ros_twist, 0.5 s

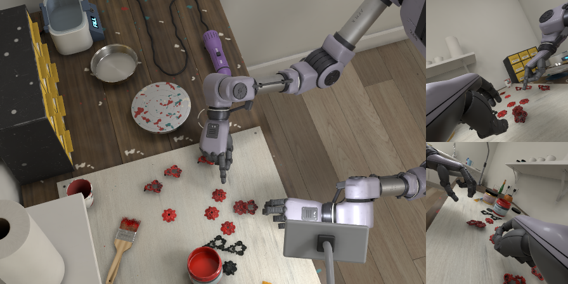R 655 -42 814, -3 28 -96, 65 74 19, 0, tips 33 79 95, 26 106 124, 5 40 64, -11 38 59, -27 36 55. L 600 157 844, 46 -47 -75, -75 23 -61, 35, tips 15 -21 125, 23 -71 126, 5 -71 125, -11 -40 65, -27 -37 59. Base. Camera 952 748 2402, -16 -47 -87, -91 40 -5

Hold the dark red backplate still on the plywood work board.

right_twist: {linear: {x: 0.020, y: 0.070, z: -0.051}, angular: {x: 0.12, y: -0.05, z: 0.28}}
right_gripper: {position: 0.000}
right_thumb: {thumb_x: 0.000, thumb_y: 0.000, thumb_z: 0.000}
right_index: {index_x: 0.000, index_y: 0.000, index_z: 0.000}
right_middle: {middle_x: 0.000, middle_y: 0.000, middle_z: 0.000}
right_ring: {ring_x: 0.000, ring_y: 0.000, ring_z: 0.000}
right_little: {little_x: 0.000, little_y: 0.000, little_z: 0.000}
left_twist: {linear: {x: 0.025, y: -0.021, z: -0.037}, angular: {x: -0.10, y: -0.24, z: -0.07}}
left_gripper: {position: 0.034}
left_thumb: {thumb_x: 0.000, thumb_y: 0.000, thumb_z: 0.000}
left_index: {index_x: 0.000, index_y: 0.000, index_z: 0.000}
left_middle: {middle_x: 0.000, middle_y: 0.000, middle_z: 0.000}
left_ring: {ring_x: 0.000, ring_y: 0.000, ring_z: 0.002}
left_little: {little_x: 0.000, little_y: 0.000, little_z: 0.002}
cmd_vel: {linear: {x: 0.000, y: 0.000}, angular: {z: 0.000}}
